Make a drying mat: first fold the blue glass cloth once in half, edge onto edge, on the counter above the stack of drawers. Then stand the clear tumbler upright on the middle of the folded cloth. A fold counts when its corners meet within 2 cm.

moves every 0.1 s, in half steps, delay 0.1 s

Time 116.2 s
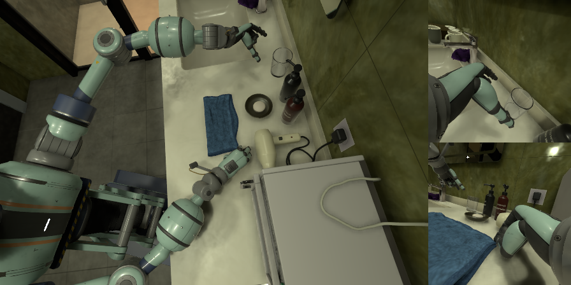C570 R504688310528573562577445531000t521544580i519538620m506544575r490540566e420659209 L527659401572566480473500404072t515512623i515395623m507456574r490460566e400626381

R488454496i498508504
R482446488i498508504
R471440477500500500500
R462442464
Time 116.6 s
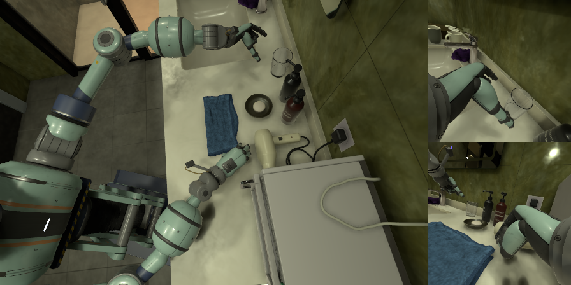C570 R503678309528573562577445530000t521544580i517547624m506544575r490540566e422653205 L527659401572566480473500404072t515512623i515395623m507456574r490460566e400626381

R455450458500500500500
R455458458e502498441
R459464463e502494452
R466472470
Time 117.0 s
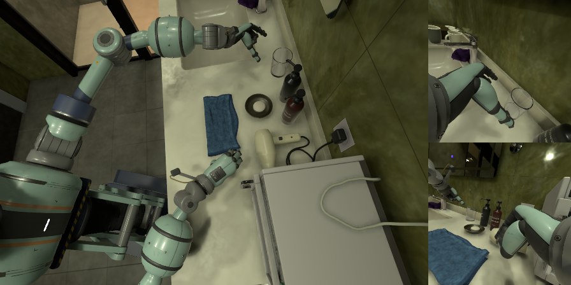C570 R495668300529573562577444530000t521544580i517548624m506544575r490540566e424651191 L527659401572566480473500404072t515512623i515395623m507456574r490460566e400626381

R473476476
R481486484
R489494494
hold
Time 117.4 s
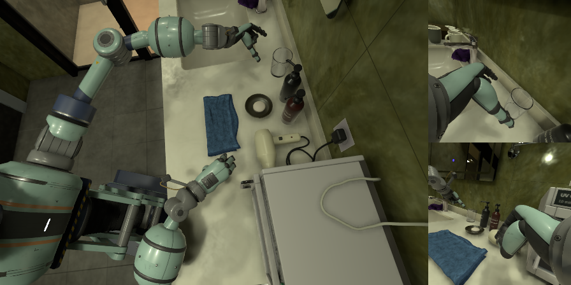C570 R490664295528573562577444530000t521544580i517548624m506544575r490540566e423649183 L527659401572566480473500404072t515512623i515395623m507456574r490460566e400626381

hold
hold
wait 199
Li501500500m499500507r500501502
Li503500500m498492527r500503517
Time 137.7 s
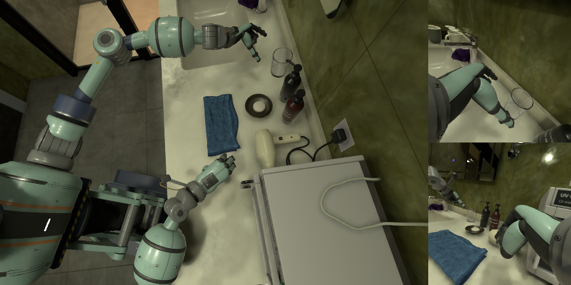C570 R490664295528573562577444530000t521544580i517548624m506544575r490540566e423649183 L527659401572566480473500404072t515512623i515395623m507456574r490460566e400626381

Li505500501m498466546r498483545
Li505499500m498445541r497450552
Lm500451522r497435535
Lm500469504r500456511
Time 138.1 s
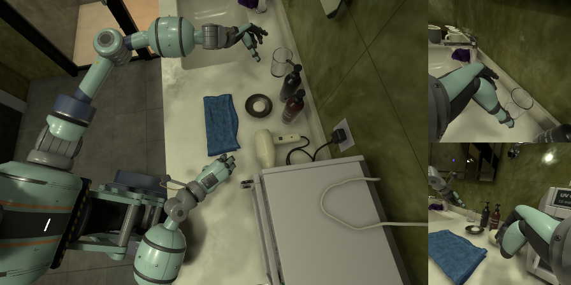C570 R490664295528573562577444530000t521544580i517548624m506544575r490540566e423649183 L527659401572566480473500404092t515512623i520395624m504415624r488431619e400626381

Lm500486500r500477499
Lr500490498
Li500496499
hold
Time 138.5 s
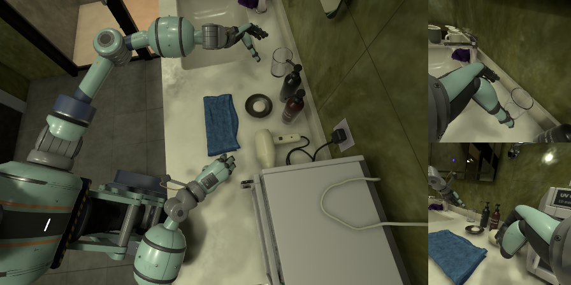C570 R490664295528573562577444530000t521544580i517548624m506544575r490540566e423649183 L527659401572566480473500404096t515512623i521398625m504394625r487394622e400626381

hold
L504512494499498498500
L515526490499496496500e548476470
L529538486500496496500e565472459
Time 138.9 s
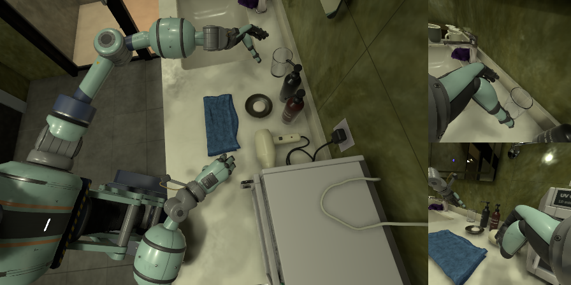C570 R490664295528573562577444530000t521544580i517548624m506544575r490540566e423649183 L528661400573566480474500404096t515512623i521394624m504394625r487393621e400626381

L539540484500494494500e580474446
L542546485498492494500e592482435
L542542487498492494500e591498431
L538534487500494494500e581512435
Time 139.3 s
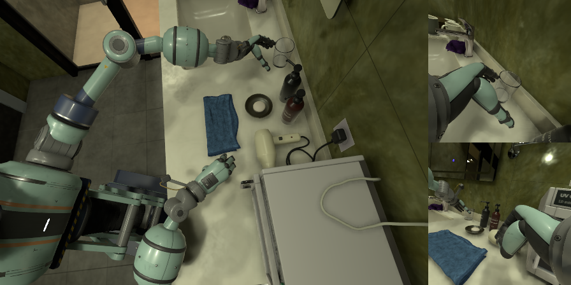C570 R490664295528573562577444530000t521544580i517548624m506544575r490540566e423649183 L537670398576562483478500402096t515512623i520393624m504394625r487393621e411621373

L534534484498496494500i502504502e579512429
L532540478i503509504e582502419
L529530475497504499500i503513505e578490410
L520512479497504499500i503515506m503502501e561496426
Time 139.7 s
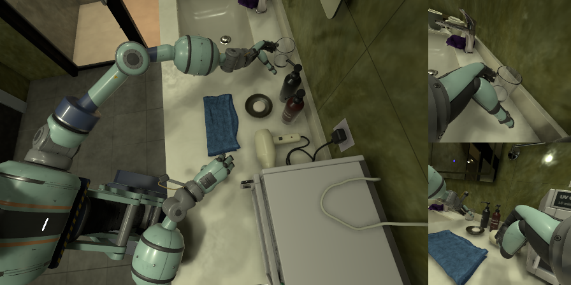C570 R489663296529573562577444530000t521544580i517548624m506544575r490540566e423649183 L542675398579560488484500401096t515512623i519385620m502392625r487393621e423620363

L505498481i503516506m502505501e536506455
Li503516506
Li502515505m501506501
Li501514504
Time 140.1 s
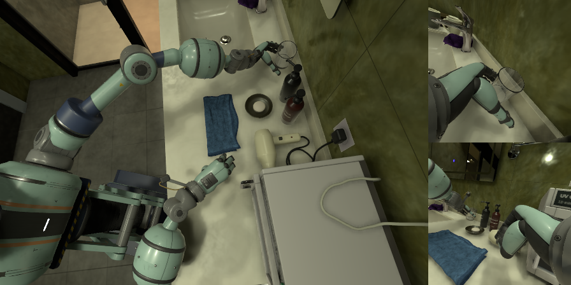C570 R490663295528573562577444530000t521544580i517548624m506544575r490540566e423649183 L546675397580559488485500401096t515512623i522391623m504392625r487393621e429617355

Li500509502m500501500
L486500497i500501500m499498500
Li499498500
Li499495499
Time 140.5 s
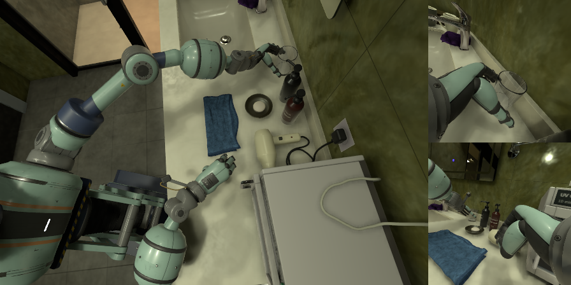C570 R490664295528573562577444530000t521544580i517548624m506544575r490540566e423649183 L546676396579559486483499402096t515512623i523404627m504395625r487393621e429618355

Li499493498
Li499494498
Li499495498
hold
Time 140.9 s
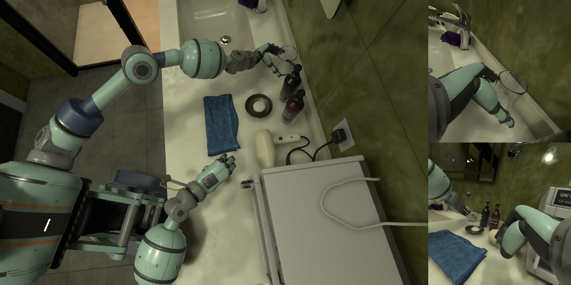C570 R490664295528573562577444530000t521544580i517548624m506544575r490540566e423649183 L546677396579559485482499402096t515512623i521399626m504394625r487393621e429618355

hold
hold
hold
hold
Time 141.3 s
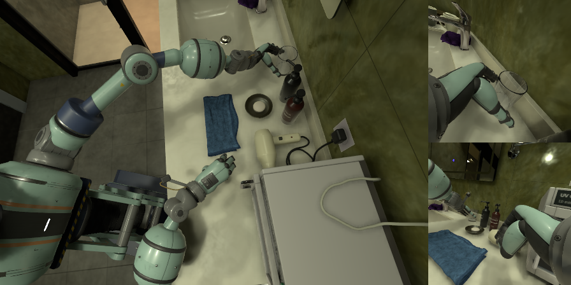C570 R490664295528573562577444530000t521544580i517548624m506544575r490540566e423649183 L546676396579559485483499402096t515512623i521399626m504394625r487393621e429618355

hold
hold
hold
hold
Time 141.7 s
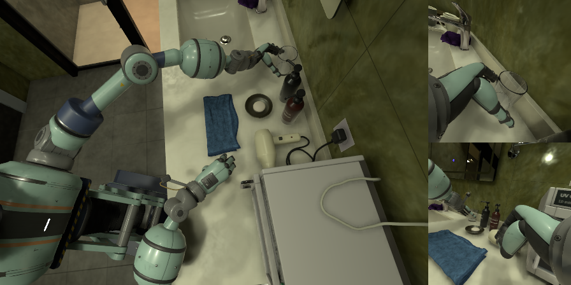C570 R490664295528573562577444530000t521544580i517548624m506544575r490540566e423649183 L546676396579559485483499402096t515512623i521399626m504394625r487393621e429618355

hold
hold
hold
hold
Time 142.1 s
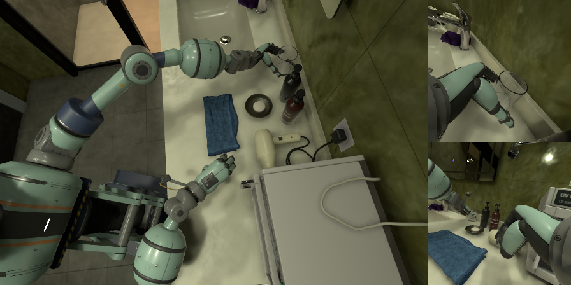C570 R490664295528573562577444530000t521544580i517548624m506544575r490540566e423649183 L546676396579559485483499402096t515512623i521399626m504394625r487393621e429618355

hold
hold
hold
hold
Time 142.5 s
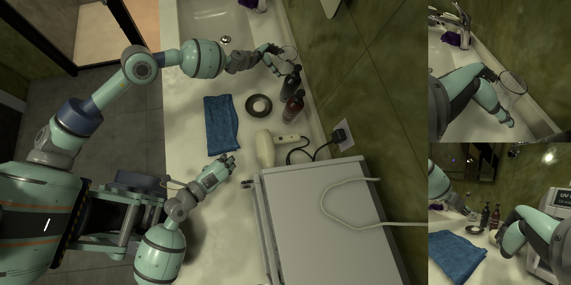C570 R490664295528573562577444530000t521544580i517548624m506544575r490540566e423649183 L546676396579559485483499402096t515512623i521399626m504394625r487393621e429618355

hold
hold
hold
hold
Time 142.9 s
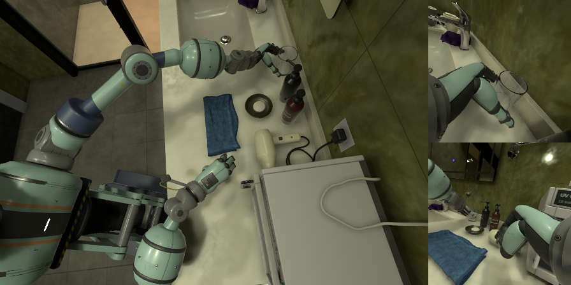C570 R490664295528573562577444530000t521544580i517548624m506544575r490540566e423649183 L546676396579559485483499402096t515512623i521399626m504394625r487393621e429618355

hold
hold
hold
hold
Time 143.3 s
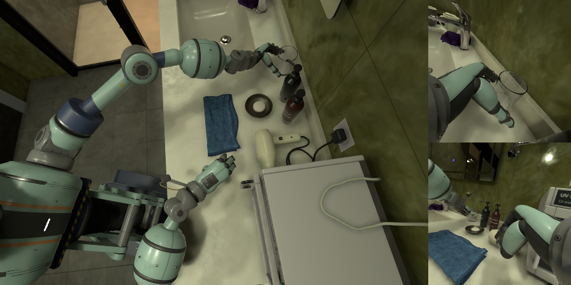C570 R490664295528573562577444530000t521544580i517548624m506544575r490540566e423649183 L546676396579559485483499402096t515512623i521399626m504394625r487393621e429618355

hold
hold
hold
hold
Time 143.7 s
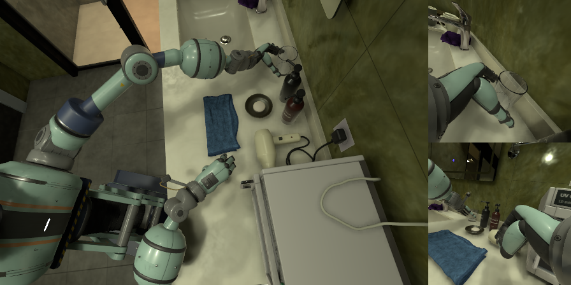C570 R490664295528573562577444530000t521544580i517548624m506544575r490540566e423649183 L546676396579559485483499402096t515512623i521399626m504394625r487393621e429618355

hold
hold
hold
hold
